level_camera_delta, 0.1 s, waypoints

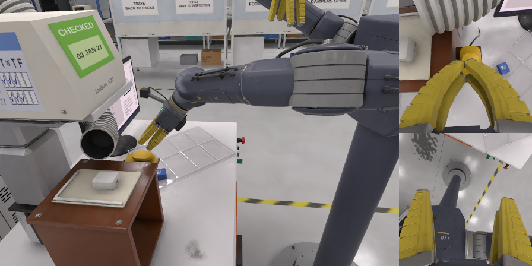R 256 104 828, 0 100 0, -13 0 99, 110. L -182 402 643, -67 74 5, 8 0 100, 0. Camera 691, -2 50 86, 100 4 0

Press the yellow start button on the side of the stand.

R500500500 L501502511500499500500
